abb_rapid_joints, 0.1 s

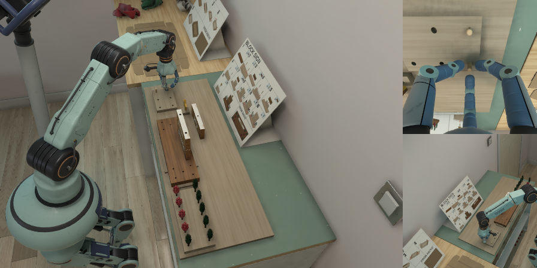R joints -47 45 62 -8 67 -10, 421 461 60, 0 0 -100, 50 86 0, 22, tips 0 -19 147, 16 9 146, -16 10 147. Torso joints 227. Base. Camera 257 -720 1033, 18 64 -74, 97 -25 2
MoveAbsJ [-46.9,44.7,61.6,-7.9,67.3,-10.1], vmax, fine, tool0;
g_MoveTo 21.5;
Set_thumb [0.0,-19.0,146.8];
Set_index [16.1,8.9,146.2];
Set_middle [-16.4,9.5,146.6];
Set_torso [226.6];
Set_base [0.0,0.0,0.0];

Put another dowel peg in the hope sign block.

MoveAbsJ [-46.8,45.0,62.5,-7.9,65.8,-10.0], vmax, fine, tool0;
g_MoveTo 21.6;
Set_thumb [0.0,-18.6,146.5];
Set_index [16.3,9.1,146.3];
Set_middle [-16.3,10.0,146.2];
